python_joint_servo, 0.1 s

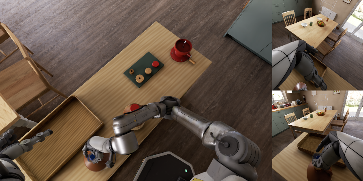R joints 36 23 -29 123 -150 85 -105, 528 51 292, 2 61 -79, 100 -6 -1, 15, tips 15 29 134, 17 72 135, 7 47 73, -11 44 66. L joints 90 52 -41 94 -106 91 -66, 649 50 633, 22 -70 -68, -78 -54 30, 104, tips 9 10 133, 25 -112 135, 7 -113 135, -11 -113 131. Torso joints 826. Camera 369 -45 1135, 17 -32 -93, -86 -51 2
right.servo_j([0.625, 0.408, -0.513, 2.143, -2.620, 1.486, -1.835])
right.gripper.move(0.015)
right.move_thumb(0.015, 0.029, 0.134)
right.move_index(0.017, 0.072, 0.135)
right.move_middle(0.007, 0.047, 0.073)
right.move_ring(-0.011, 0.044, 0.066)
left.servo_j([1.572, 0.911, -0.720, 1.644, -1.854, 1.581, -1.146])
left.gripper.move(0.104)
left.move_thumb(0.009, 0.010, 0.133)
left.move_index(0.025, -0.112, 0.135)
left.move_middle(0.007, -0.113, 0.135)
left.move_ring(-0.011, -0.113, 0.131)
torso.move(0.826)

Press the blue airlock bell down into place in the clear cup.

right.servo_j([0.627, 0.412, -0.501, 2.160, -2.610, 1.504, -1.834])
right.gripper.move(0.017)
right.move_thumb(0.015, 0.027, 0.134)
right.move_index(0.017, 0.074, 0.135)
right.move_middle(0.007, 0.048, 0.077)
right.move_ring(-0.011, 0.043, 0.071)
